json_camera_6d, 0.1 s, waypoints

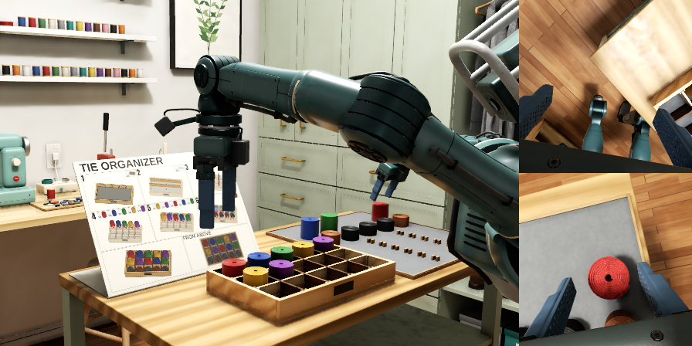R 388 69 1821, -30 84 46, 74 -10 66, 68. L -64 60 895, -2 99 16, 21 -15 97, 110. Base. Camera 443, 2 -99 -16
{"right": {"position": [0.388, 0.069, 1.821], "rotation": [-0.599, -0.538, 0.593, 0.743, -0.097, 0.662], "gripper": 0.068}, "left": {"position": [-0.064, 0.060, 0.895], "rotation": [-0.978, -0.050, 0.204, 0.210, -0.151, 0.966], "gripper": 0.110}, "base": [0.000, 0.000, 0.000]}

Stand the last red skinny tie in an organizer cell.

{"right": {"position": [0.388, 0.077, 1.822], "rotation": [-0.599, -0.538, 0.593, 0.743, -0.097, 0.662], "gripper": 0.068}, "left": {"position": [-0.064, 0.061, 0.895], "rotation": [-0.978, -0.050, 0.205, 0.210, -0.151, 0.966], "gripper": 0.110}, "base": [0.000, 0.000, 0.000]}
